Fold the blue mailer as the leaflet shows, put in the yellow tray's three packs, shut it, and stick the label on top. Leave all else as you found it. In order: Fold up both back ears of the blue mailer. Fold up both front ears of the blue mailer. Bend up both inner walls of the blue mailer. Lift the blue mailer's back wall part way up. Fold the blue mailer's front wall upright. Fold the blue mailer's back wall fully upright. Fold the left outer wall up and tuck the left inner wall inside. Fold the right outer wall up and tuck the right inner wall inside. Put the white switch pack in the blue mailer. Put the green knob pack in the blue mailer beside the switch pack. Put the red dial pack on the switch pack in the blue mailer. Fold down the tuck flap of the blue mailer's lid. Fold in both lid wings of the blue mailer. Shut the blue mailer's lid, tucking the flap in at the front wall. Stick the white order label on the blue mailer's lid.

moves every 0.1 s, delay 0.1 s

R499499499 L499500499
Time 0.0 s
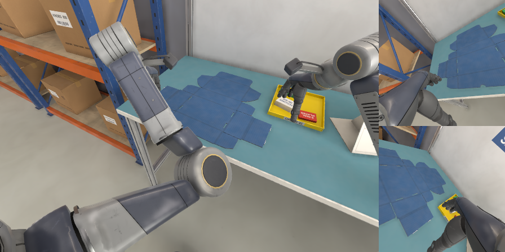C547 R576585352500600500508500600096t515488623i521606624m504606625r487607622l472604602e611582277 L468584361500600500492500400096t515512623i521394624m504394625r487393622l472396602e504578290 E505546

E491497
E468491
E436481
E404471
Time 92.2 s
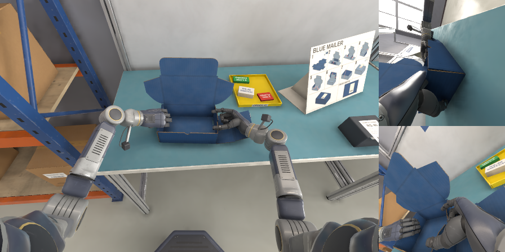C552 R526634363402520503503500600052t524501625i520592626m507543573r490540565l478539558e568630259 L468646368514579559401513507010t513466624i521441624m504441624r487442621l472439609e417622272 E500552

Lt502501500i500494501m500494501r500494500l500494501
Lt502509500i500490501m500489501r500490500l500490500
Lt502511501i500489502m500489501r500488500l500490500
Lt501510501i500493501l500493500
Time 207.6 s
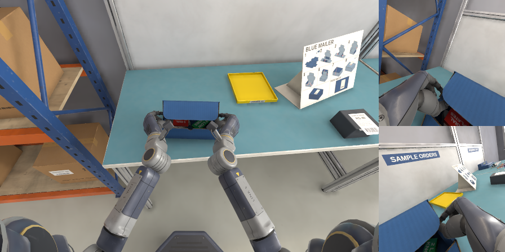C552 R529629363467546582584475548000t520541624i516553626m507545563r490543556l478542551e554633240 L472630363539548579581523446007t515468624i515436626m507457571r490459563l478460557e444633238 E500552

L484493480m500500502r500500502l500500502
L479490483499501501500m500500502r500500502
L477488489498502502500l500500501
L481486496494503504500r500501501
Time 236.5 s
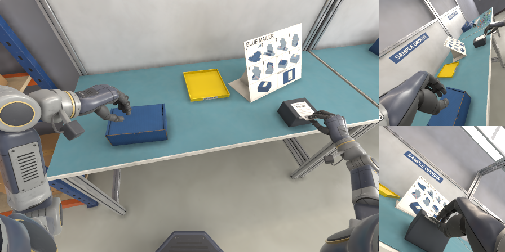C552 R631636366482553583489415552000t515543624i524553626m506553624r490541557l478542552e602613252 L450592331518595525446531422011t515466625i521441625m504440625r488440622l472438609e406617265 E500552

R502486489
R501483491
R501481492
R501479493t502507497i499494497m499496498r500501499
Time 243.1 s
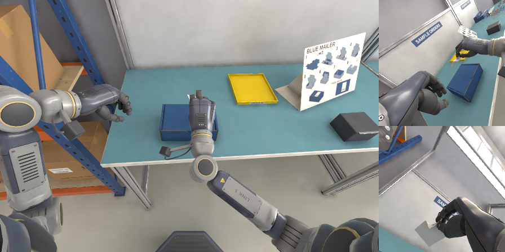C552 R505597353501537593499407537000t514543623i523552625m506552624r490543555l478542551e570630257 L451592331518595525446531422010t515466625i521441625m504440625r488440622l472438609e409617266 E500552

hold
hold
hold
hold
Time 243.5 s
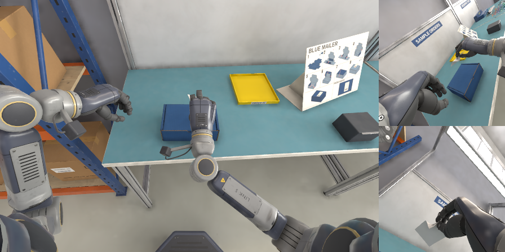C552 R503597353500537593500407537000t514543623i523552625m506552624r490543555l478542551e566630257 L450591331517595525445531422010t515466625i521441625m504440625r488440622l472438609e405617266 E500552

hold
hold
hold
hold
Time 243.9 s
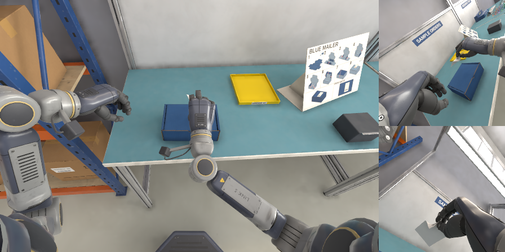C552 R504597353500537593499407537000t514543623i523552625m506552624r490543555l478542551e568630257 L450592331518595525446531422010t515466625i521441625m504440625r488440622l472438609e407617266 E500552

R504503501
R504509504
R503518510
R503527515500500501500
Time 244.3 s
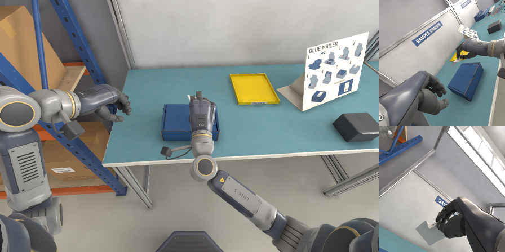C552 R504602356500537593500407537000t514543623i523552625m506552624r490543555l478542551e568630257 L450592331518595525446531422010t515466625i521441625m504440625r488440622l472438609e406617266 E500552

R503533518
R502533517
R501525513
R501515507
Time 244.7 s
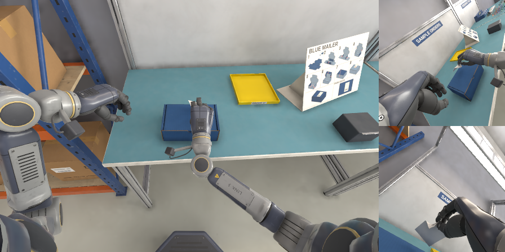C552 R505616364500537593500407537000t514543623i523552625m506552624r490543555l478542551e569629260 L450592331518595525446531422010t515466625i521441625m504440625r488440622l472438609e406617266 E500552

R501507502
hold
hold
hold
R500500499500499498500 L501502505499498500500
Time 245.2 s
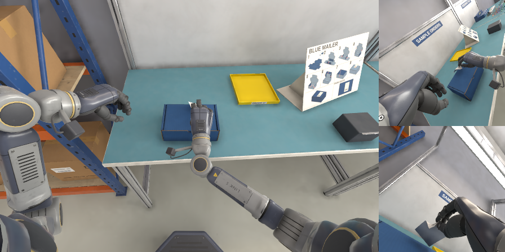C552 R505617365500537593500407537000t514543623i523552625m506552624r490543555l478542551e569629261 L450591331518595525446531422010t515466625i521441625m504440625r488440622l472438609e406617266 E500552

R498500499500498496500 L501506513498496500500
R497500499500496492500 L502512524496493501500
R496501498499494489500 L504516534494490501500
R497503498499494490500 L504518541493489500500
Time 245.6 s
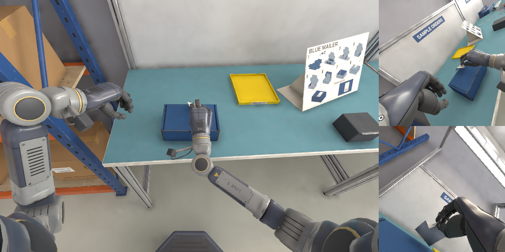C552 R504618365499538593490408538000t514543623i523552625m506552624r490543555l478542551e571628261 L450596340515596522452526416010t515466625i521441625m504440625r488440622l472438609e408616270 E500552

R497505497499495491500 L504520543493488500500
R498508496500496494500e507497501 L503521544494487501500
R499509495500498497500e506498501 L503520544494487501500
R500511494e502500498 L504520543493487501500
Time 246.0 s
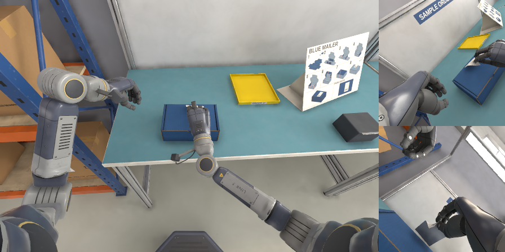C552 R502621363497539592477410537000t514543623i523552625m506552624r490543555l478542551e574628260 L451605359512598513469516406010t515466625i521441625m504440625r488440622l472438609e410612280 E500552

R501511493 L506520542494488501500
R501511492 L514517535495489500500
R500511492 L523514526496490500500
R500510493 L535509516498492501500e517491519
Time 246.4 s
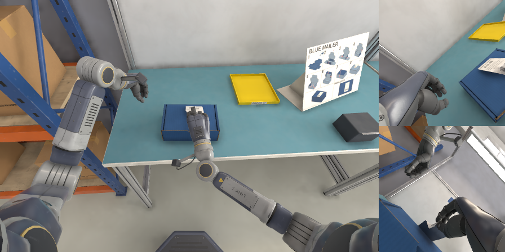C552 R502626361497539592476410537000t514543623i523552625m506552624r490543555l478542551e575628258 L456614376510599504485506401010t515466625i521441625m504440625r488440622l472438609e416606291 E500552

R501509493 L544506507500494501500e520493517
R501507494 L548505503500495500500e524495515
R501504497 L549505502500495500500e526495515
R501502499 L546505502500495500500e526494515
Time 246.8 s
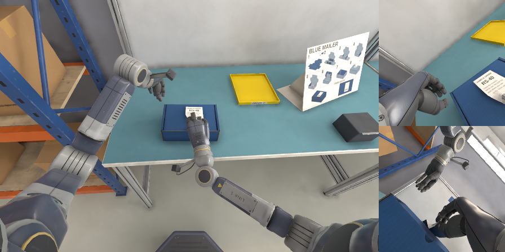C552 R502630359497539592476410537000t514543623i523552625m506552624r490543555l478542551e575628257 L475617380509600503494504400010t515466625i521441625m504440625r488440622l472438609e426603298 E500552

L542505501500496500500e525493513
L531503501500497500500
L519501500500498500500
L508500499
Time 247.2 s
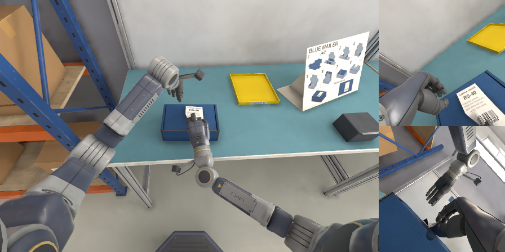C552 R502630359497539592477410537000t515543623i523552625m506552624r490543555l478542551e574628257 L491619381508600504500504400010t515466625i521441625m504440625r488440622l472438609e435601302 E500552

hold
hold
hold
hold
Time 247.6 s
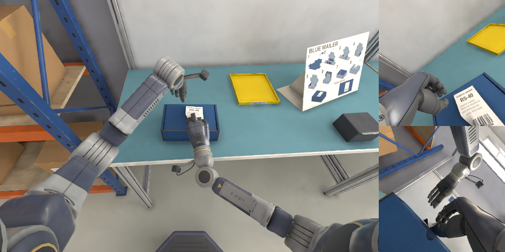C552 R502630359497539592476410537000t515543623i523552625m506552624r490543555l478542551e575628257 L492619381508600504501504400010t515466625i521441625m504440625r488440622l472438609e435601303 E500552

hold
L501499499
hold
hold
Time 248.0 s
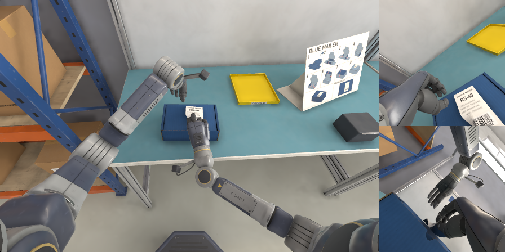C552 R502630359497539592476410537000t515543623i523552625m506552624r490543555l478542551e575628257 L492619381508600504501504400010t515466625i521441625m504440625r488440622l472438609e435601303 E500552

hold
L507502498
L516506498
L526512498
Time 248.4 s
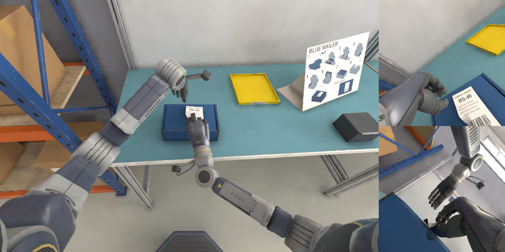C552 R502630359497539592476410537000t515543623i523552625m506552624r490543555l478542551e575628257 L496620381508600503501503400010t515466625i521441625m504440625r488440622l472438609e438601303 E500552

L532517497500500500500
Rt503507498m500496498 L527522497
L516524498
L506521498
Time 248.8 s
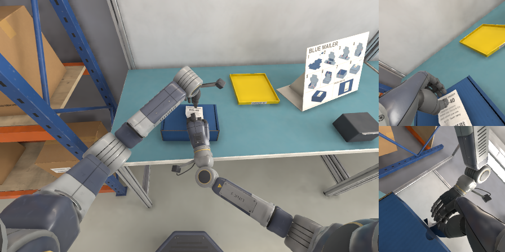C552 R502630359497539592477410537000t515542624i523552625m506552624r490543555l478542551e574628257 L506630380508600503501503400010t515466625i521441625m504440625r488440622l472438609e444602303 E500552

L501516499
L499510499
L499506499
hold
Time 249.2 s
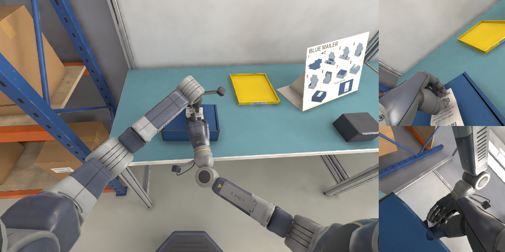C552 R502630359497539592476410537000t515542624i523552625m506552624r490543555l478542551e575628257 L507635380508600504501504400010t515466625i521441625m504441625r488440622l472438609e445604301 E500552

Lm499499501
hold
Rt501506498i499496499m500498499 L499502498
Rt500502500i500499500m500499500
Rt500499500i500501500m500501500 Lm500498501
Rt500498500i500502500m500502500
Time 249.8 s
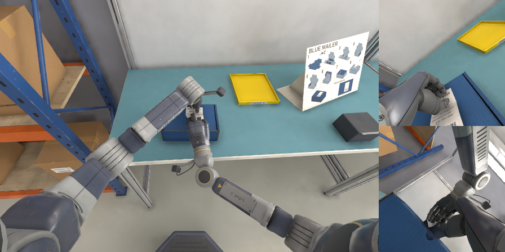C552 R502630359497539592476410537000t515542624i524552625m506553625r490543555l478542551e575628257 L507635380508600504500504400010t515465625i521441625m504441625r488440622l472438609e445604301 E500552

Rt500496500i500504500m500503500 Lm500498501
Rt500495500i500505500m500504500 Lt500501500
Rt500485500i500512500m500512500r500498504l501499504
Rt500484500i500511500m500511501r500499503l500499503 Lm500498502
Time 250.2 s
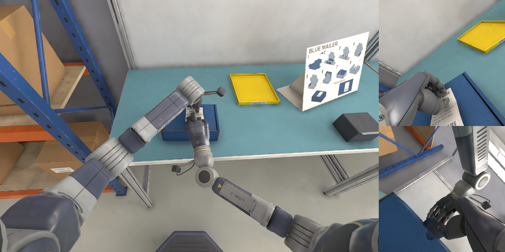C552 R502630359497539592476410537008t516536624i523559625m506558624r490542556l478541551e575628257 L507635380508600504500504400010t515465624i521441625m504441625r488440622l472438609e445604301 E500552

Rt499485500r500498507l501498505
Rt498490500m500503501r500499504l500499503
Rt498494500m500502500
Rr500500502l500500502
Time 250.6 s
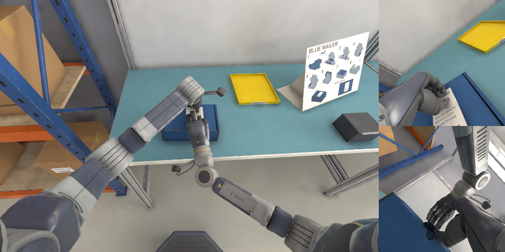C552 R502630359497539592477410537030t515522624i524567625m506567625r490540562l478540556e575628257 L507635380508600504500504400010t515466625i521441625m504442625r488440622l472438609e445604301 E500552

Rt499498500r500500502 Lm500497502
Rt499499500r500500502
Rt499500500r500500502l501500502 Lm500496502
Rr500500502
Rt499501501
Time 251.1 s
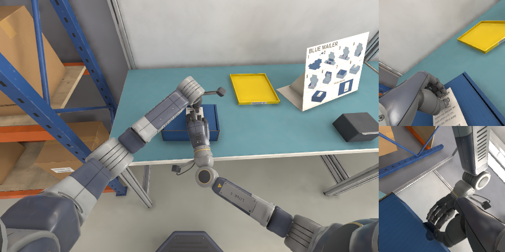C552 R502630359497539592477410538029t515523624i524567625m506568625r490540565l479539559e575628257 L507635380508600504500504400010t515466625i521441625m504442625r488440622l472438609e445604301 E500552

Rt499501501
R500499498t499502501 Lm500495502
R500499496
R500500493t500502500
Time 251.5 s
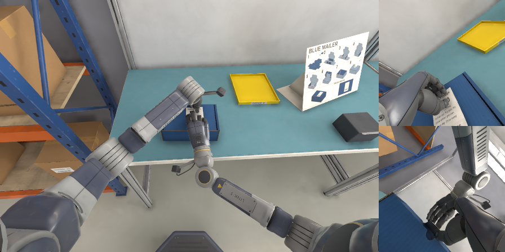C552 R502630358498539592477410538028t515525625i524567625m506568625r490540566l479539559e575628257 L507635380508600504501504400010t515466625i521441625m504442625r488440622l472438609e445604301 E500552

R500500488
R499499482
R500498479t500501499 Lm500494502
R503499479499500500500 Lm500496502
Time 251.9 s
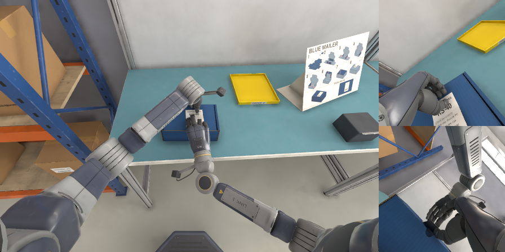C552 R502630352497539592477410537026t515526625i524567625m506568625r490540566l479539559e577628254 L507635380508600504501504400011t515466625i521441625m504440625r488440622l472438609e445604301 E500552

R510500483497502502500
R516501488494504505500
R525503493490505507500
R531505497488506508500e517493490
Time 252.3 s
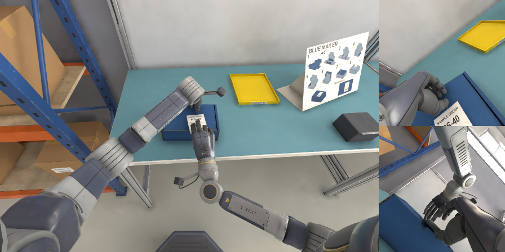C552 R510632346499547588485413547026t515526624i524567625m506568625r490540566l479539559e584625252 L507635380508600504501504400011t515466625i521441625m504440625r488440622l472438609e445604301 E500552

R532507499488506508500e515493489 Lm499496502
R529508500490506507500e513494491
R521510503493504505500e507497494
R512511506495503503500
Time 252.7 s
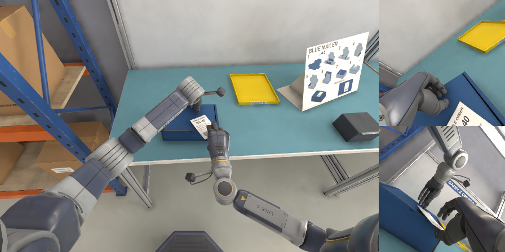C552 R522636346500560580498420560026t515526624i524567625m506568625r490540566l479539559e590622248 L507635380508600504501504400011t515466625i521441625m504440625r488440622l472438609e444604302 E500552

R505512507 Lm500497501
R501512507
R499509505500500500500
R499506503
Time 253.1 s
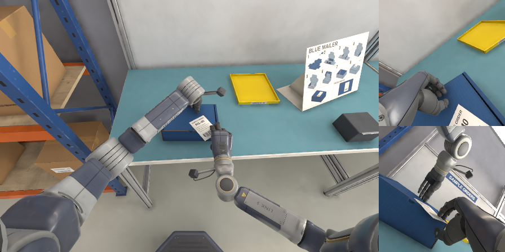C552 R523640349500561579500421561027t515526624i524568625m506569625r490540566l479539559e589623249 L507635380508600504501504400011t515466625i521441625m504440625r488440622l472438609e445604301 E500552

Ri500499500m500499500
Rm500498500
Ri500497500m500497500 Lm500498502
Rm500496500 Lm500499502
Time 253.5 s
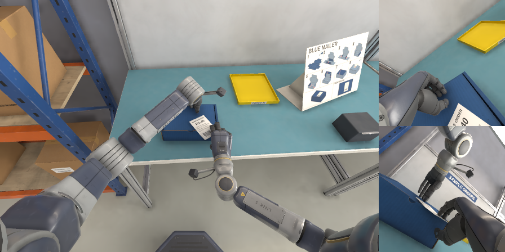C552 R523641350500561579500421561029t515526624i524569626m506570626r490540566l479539559e589623249 L507635381508600504500504400011t515466625i521441625m504440625r488440622l472438609e445604302 E500552

Rm500495499
Ri500496499
R499501500m500494498 L499503500m500498501
R499498499499499500500i499496499 L499504499
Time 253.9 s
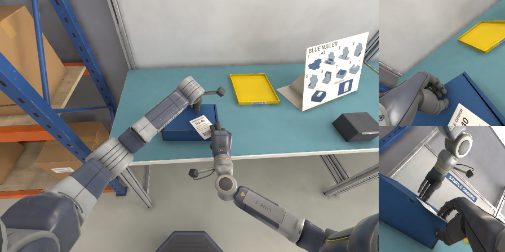C552 R523641350500561579500421561028t515526624i524568625m506569626r490540566l479539559e589623249 L507635381508600504500504400011t515466625i521441625m504441625r488440622l472438609e445604302 E500552

R499495497500496500500 L499505499
R500494495501493500500i499497499m500496499
R501494494502490501500i500499500 L499505498
R501495494503486501500i500502501m500502501 Lt500499500
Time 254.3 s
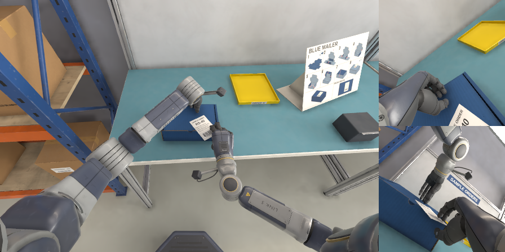C552 R523638348492560579494420560023t515526624i523565625m506564624r490540566l479539559e595619250 L507635381508600504500504400011t515466625i521441625m504441625r488440622l472438609e445604302 E500552

R501498494503484501500m500503501
R501499494503484501500m500503501 Lm500496502
R500499494503484501500
R500499495502484501500
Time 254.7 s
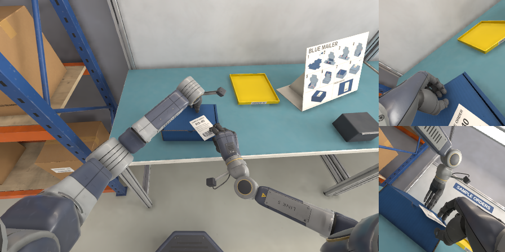C552 R523637346471556578481417553026t515526624i523567626m506567625r490540566l479539559e607608254 L507635381508600504500504400010t515466625i521441625m504441625r488440622l472438609e445604302 E500552

R500499495502485500500
R500499495502487501500
R500499496502490501500
R500499498501494500500 Lt500500499
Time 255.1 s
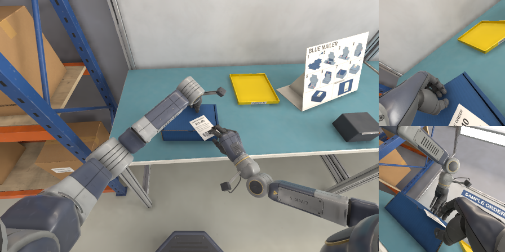C552 R523637344456554572472416546026t515526624i523567626m506567625r490540566l479539559e613597261 L507635381508600504501504400010t515466625i521441625m504441625r488440622l472438609e445604302 E500552

hold
R499500500500499500500
Lm500495503
Lm500497502
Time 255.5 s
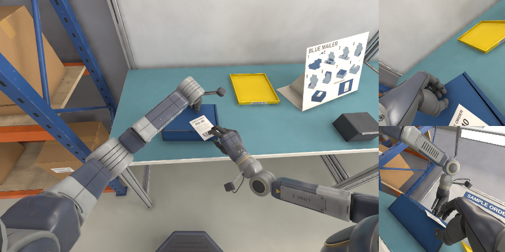C552 R523637344454554571471416545026t515526624i523567626m506567625r490540566l479539559e613595263 L507635381508600504501504400010t515466624i521441625m504441624r488440622l472438609e445604301 E500552

R500499499 Lt500496499i500503499m500499500
Lt501491498i499505499m500501500
R499500500 Lt501489497i499506498m500502500
R498500501 Lt501491497
R497500502501501500500 Lt499507502i501496501m500498502
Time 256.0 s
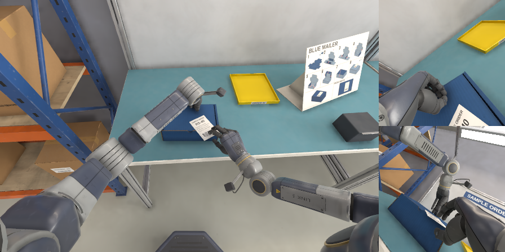C552 R522637344454554571471416545026t515526624i523567626m506567625r490540566l479539559e613595263 L507635381508600504500504400000t516457621i520445624m504442624r488440622l472438609e444604301 E500552

R496501504 Lt499509503
R496500504500501500500
R496500502 Lm500497502
R497500501 Lt500504501m500497502
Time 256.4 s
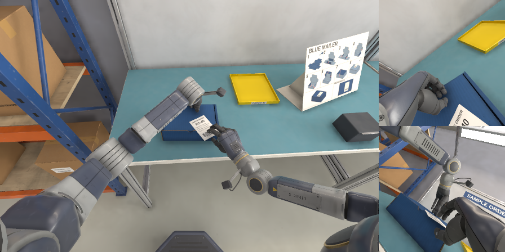C552 R521638345455553572472415545026t515526624i523567626m506567625r490540566l479539559e612598263 L507635381508600504501504400007t515463624i521441625m504442624r488440622l472438609e445604301 E500552

Lm500497503
Lt500505501
Rt500504501i501494500m500495500 Lt499505501m500496503
hold
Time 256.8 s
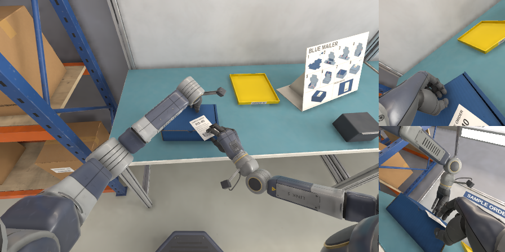C552 R521638346455553572472415545024t515527624i523566626m506566625r490540566l479539559e611598264 L507635381508600504501504400010t515466624i521441625m504442625r488440622l472438609e445604301 E500552

Rt500505500i500494500m500495500
Rt500506500i500493500m500495500 Lm500495503
Rt500506500i500494500m500495500
Rt500505500i500493500m500494500
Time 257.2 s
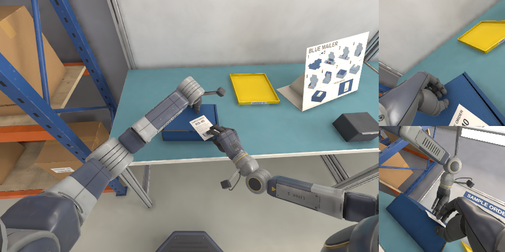C552 R521638346455553572472415545010t515534625i524557626m506559626r490540566l479539559e611598264 L507635381508600504501504400010t515467624i521441625m504442625r488440622l472438609e445604301 E500552

Rt500506500i500493500m500494500
Rt500506500m500494500 Lm499494503
Rt500506500i499498499m500495500 Lt500501501
Rt500506498i498494498m500498499 Lt500500501
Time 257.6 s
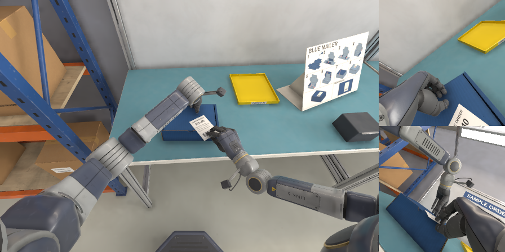C552 R521637346455553572472415545003t515536626i525554627m507554626r490540566l479539559e611598264 L507635381508600504501504400011t515467625i521441625m504441625r488440622l472438609e444604302 E500552

Rt501512495i498491497m499495497r500500498l500500498 Lm500494503
Rt502518493i497488496m499492495r500500497
Rt502518493m499491495l501500497 Lt501500500
Rr500500497
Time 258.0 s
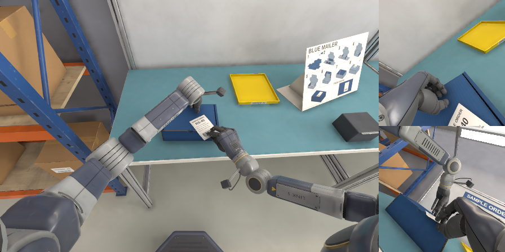C552 R521637346455553572472415544000t515540624i524552626m506554626r490540563l479539557e612598264 L507635381508600504501504400011t515467625i521441625m504441625r488440622l472438609e445604302 E500552

Ri497489495r500500497l501501498
Rt501515494r500500497l500500498 Lt500500499
Rr500500497l500500498 Lt500499499
Rl500500498
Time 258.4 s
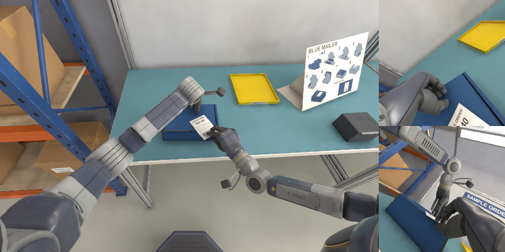C552 R521637346455552572472415544000t515540624i524552626m506553625r490540560l479540554e611598264 L507635381508600504500504400010t515466624i521441625m504441625r488440622l472438609e445604302 E500552

Rr500501497l500501498
hold
Lm500493503
R500501500i497489496r499501499l500501498
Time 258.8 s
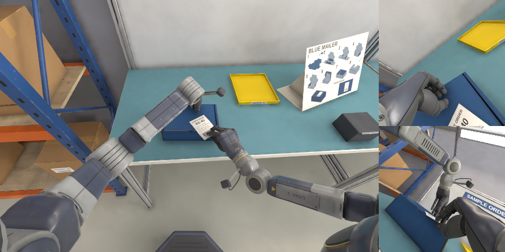C552 R521637346455552572472415544000t515540624i524552626m506553625r490541557l479541552e611598264 L507635381508600504501504400010t515466624i521441625m504441625r488440622l472438609e445604302 E500552

R500499500
R500497500e501501496
R499494500r500501499
R499491500
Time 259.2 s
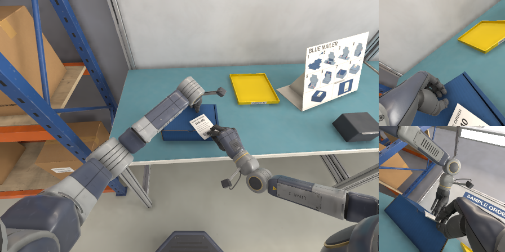C552 R521635346455553572472415545000t515541624i524551626m506553625r490542557l478542551e612598263 L507635381508600504501504400010t515466624i521441625m504441625r488440622l472438609e445604302 E500552

R499491500
R499493500
R500495500
Lm500492503
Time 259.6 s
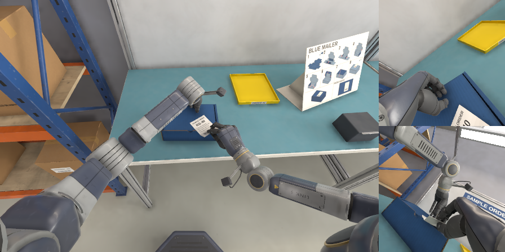C552 R521632346455553572472415545000t514541623i524551626m506553625r490542556l478542551e613597262 L507635381508600504501504400010t515466624i521441625m504441625r488440622l472438609e445604302 E500552

Lm500492504
hold
hold
Rt502513495m499491495r500501500
R499500500
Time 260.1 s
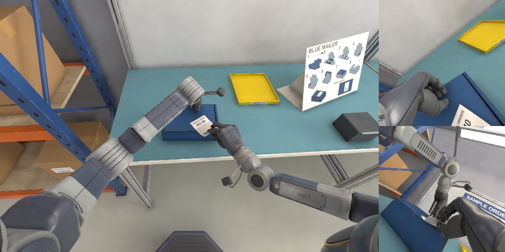C552 R521632346455553572472415545000t514541623i524551626m506553625r490543556l478542551e613597262 L507635381508600504501504400010t515466624i521441625m504441625r488440622l472438609e445604302 E500552

R498500500
R498500500 Lm500492504
hold
R499500500
Lm499491504
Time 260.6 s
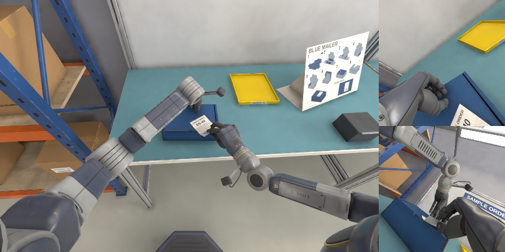C552 R520632347455553572472415545000t514541623i524551626m505552625r490543556l478542551e612597262 L507635381508600504501504400010t515466624i521441625m504441625r488440622l472438609e445604302 E500552

hold
R499498500
R499495500
R499491500 L498502499
R499487501 L497498499e497496502
